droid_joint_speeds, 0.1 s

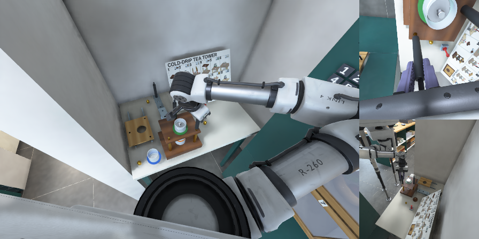R joints 64 108 -86 142 83 -90 -60, 600 -9 991, 31 -26 -92, 65 76 0, 17. Torso joints 667. Base. Head 9 54. Camera 242 12 1449, 58 10 -81, 16 -99 0

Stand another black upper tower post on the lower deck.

[-0.02, -0.05, -0.12, 0.03, -0.12, 0.03, 0.05, 1.00, 0.000, 0.000, 0.000, 0.00, 0.00, 0.00]
